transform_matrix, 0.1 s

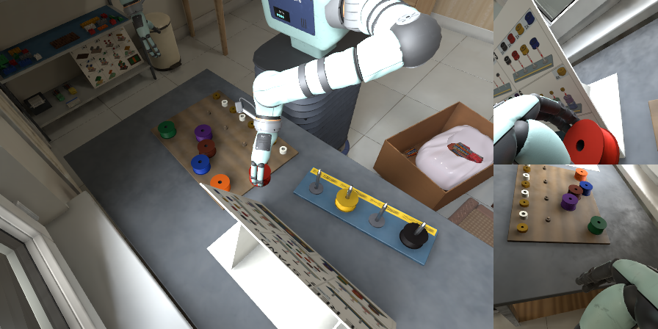R 423 -367 901, -45 -3 -89, 64 69 -34, 81, tips 13 -10 103, 18 89 104, 3 90 105. L 564 285 868, 0 -1 -100, -82 -58 0, 49, tips 13 -10 105, 20 -72 105, 6 -71 105. Base. Camera 873 617 1500, -38 -47 -80, -72 70 -7
right matrix: -0.625 0.638 -0.449 0.423 0.724 0.690 -0.027 -0.367 0.293 -0.342 -0.893 0.901; gripper: 0.081; thumb: 0.013 -0.010 0.103; index: 0.018 0.089 0.104; middle: 0.003 0.090 0.105
left matrix: 0.575 -0.818 -0.002 0.564 -0.818 -0.575 -0.005 0.285 0.003 0.004 -1.000 0.868; gripper: 0.049; thumb: 0.013 -0.010 0.105; index: 0.020 -0.072 0.105; middle: 0.006 -0.071 0.105
base: 0.000 0.000 0.000

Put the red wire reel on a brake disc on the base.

right matrix: -0.625 0.638 -0.449 0.423 0.724 0.690 -0.028 -0.367 0.292 -0.343 -0.893 0.901
left matrix: 0.587 -0.810 0.006 0.555 -0.810 -0.587 0.001 0.338 0.003 -0.005 -1.000 0.872; gripper: 0.034; thumb: 0.014 -0.023 0.104; index: 0.020 -0.064 0.105; middle: 0.006 -0.065 0.105
